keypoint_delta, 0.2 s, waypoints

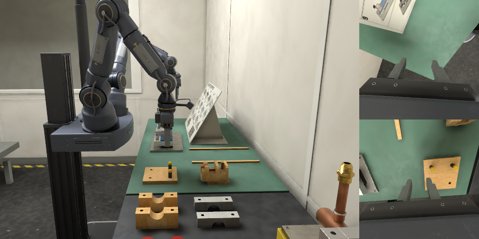R -47 338 1031, 0 100 0, 4 0 -100, 33. L -50 287 1751, 1 100 0, -91 0 -41, 60. Base. Camera 449, 0 24 97, 100 0 0

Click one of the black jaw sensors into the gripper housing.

R509505466500499504500499493 L500500500 B500500500
